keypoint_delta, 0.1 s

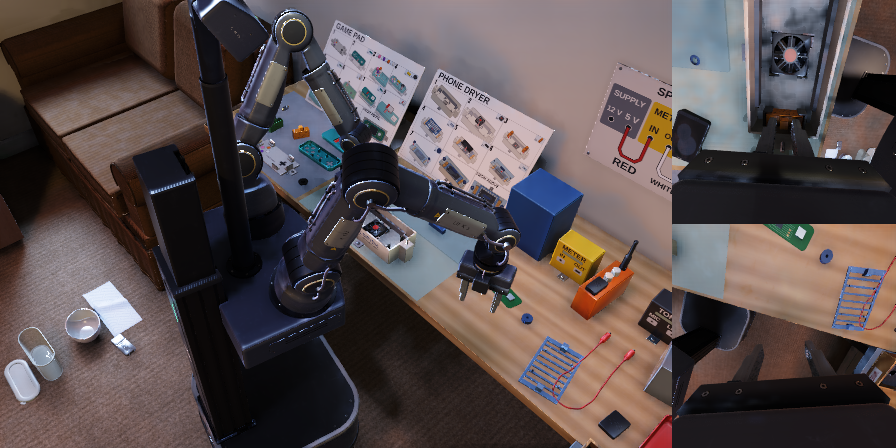R 312 1049 801, 0 100 0, 88 0 -47, 59. L 51 1167 1246, 1 100 0, -76 1 -65, 21. Base. Camera 2010, 0 71 70, 100 0 0

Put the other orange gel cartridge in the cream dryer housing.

R500500500500500500500500500 L494473516493499495505499503
